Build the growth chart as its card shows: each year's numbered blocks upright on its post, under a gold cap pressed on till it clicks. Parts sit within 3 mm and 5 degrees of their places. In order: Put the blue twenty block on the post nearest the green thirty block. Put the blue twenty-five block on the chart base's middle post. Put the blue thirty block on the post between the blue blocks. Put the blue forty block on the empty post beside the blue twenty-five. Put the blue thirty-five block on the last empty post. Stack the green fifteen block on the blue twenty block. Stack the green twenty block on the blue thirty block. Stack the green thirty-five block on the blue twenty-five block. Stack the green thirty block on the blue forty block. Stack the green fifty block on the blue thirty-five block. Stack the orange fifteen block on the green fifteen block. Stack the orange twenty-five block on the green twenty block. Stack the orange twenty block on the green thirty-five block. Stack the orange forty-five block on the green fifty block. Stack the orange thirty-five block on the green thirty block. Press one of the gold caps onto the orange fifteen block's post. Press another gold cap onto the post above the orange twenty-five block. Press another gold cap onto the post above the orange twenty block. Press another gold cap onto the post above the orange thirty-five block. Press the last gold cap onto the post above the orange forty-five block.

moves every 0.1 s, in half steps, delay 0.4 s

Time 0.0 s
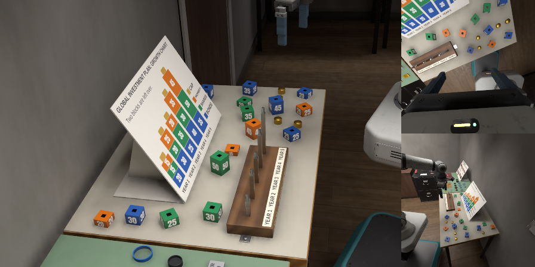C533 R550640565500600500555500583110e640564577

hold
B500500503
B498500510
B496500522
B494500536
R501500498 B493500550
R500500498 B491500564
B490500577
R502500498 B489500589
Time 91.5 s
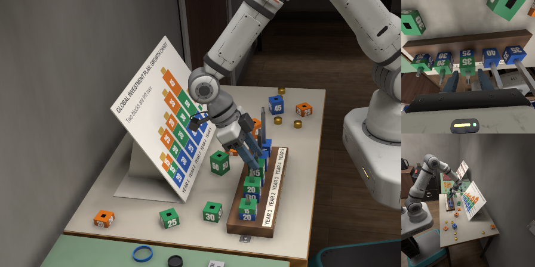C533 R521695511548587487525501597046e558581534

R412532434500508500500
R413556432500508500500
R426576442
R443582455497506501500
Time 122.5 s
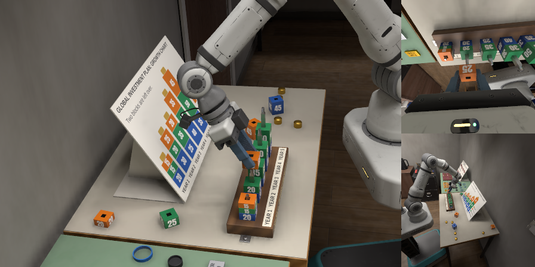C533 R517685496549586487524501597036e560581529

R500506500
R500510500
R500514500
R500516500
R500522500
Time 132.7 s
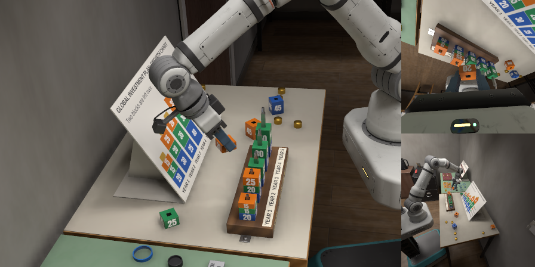C533 R506675503547587516467500594035e556585524

R520536515501524498500
R508530507500510500500
R500520500
R501512498
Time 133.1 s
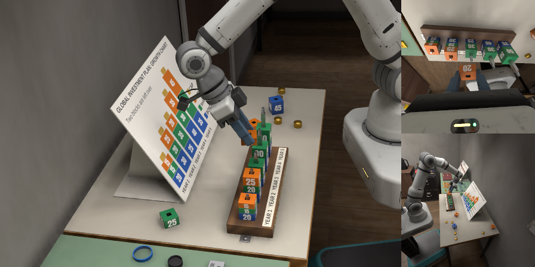C533 R519678509549587492513501599035e565578534

hold
hold
hold
R499504502
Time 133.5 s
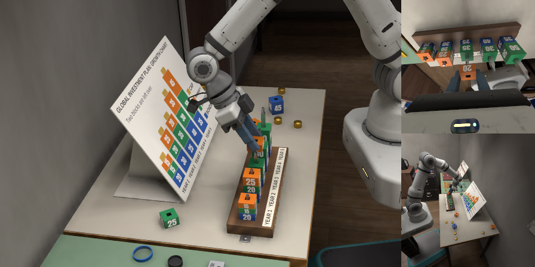C533 R521684511548587487525501597035e564577536

R499508502
R502514501
R502514501
R500520500
R498524499
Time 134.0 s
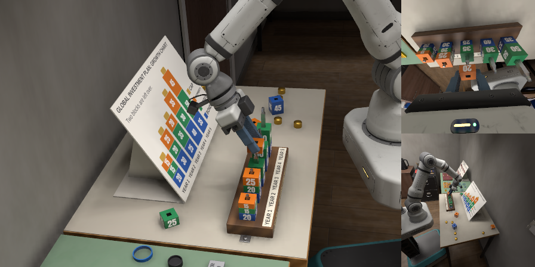C533 R521685511548587487525501597035e564578535

R500528500
R500528500
R500522500
R500516500500500500514
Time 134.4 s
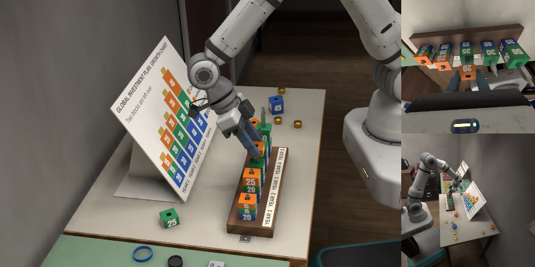C533 R521688511548587487524501597035e562579535

R502506501500500500511
R502502501
hold
hold
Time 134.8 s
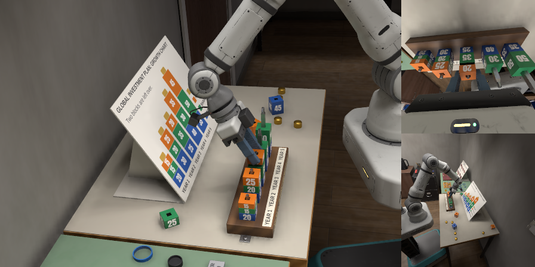C533 R521694511548587487525501597035e559581534

hold
R500480500
R500458500
R500426504500502500500
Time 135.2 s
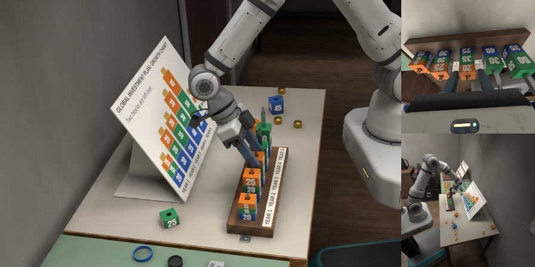C533 R521695511548587487525501597046e559581534

R502406512500504500500
R501402530500510500500
R504418554500518500500
R506446582501528498500
R507472604501534498500
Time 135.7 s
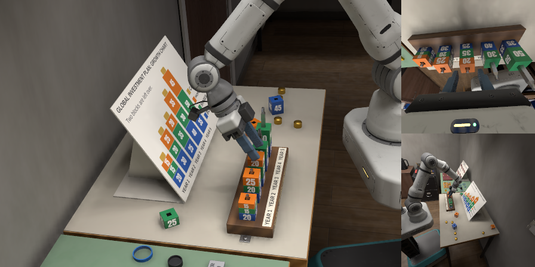C533 R521687511548587487525501597046e563578535

R508502620500538500500
R508522624500540500500
R508540624500540500500
R508552620501540498500
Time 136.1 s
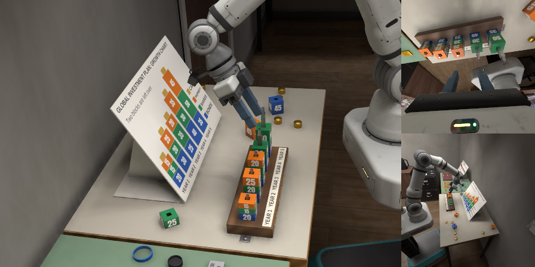C533 R522671521546587481536501593046e573572542

R505566614503538499500
R505574610503534499500
R504580597502530501500
R504582581502526501500
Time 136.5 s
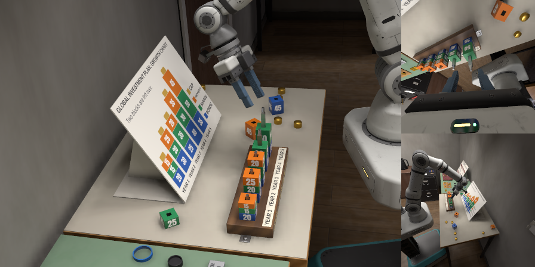C533 R523674545539586469560502580046e576571553

R502572553502516501500
R500556526502508501500
R499536508
R499522502
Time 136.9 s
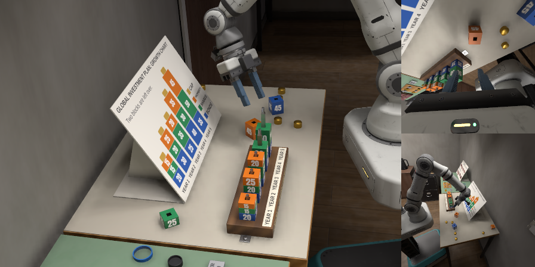C533 R524687567531586460578501563046e570575565

hold
hold
hold
hold
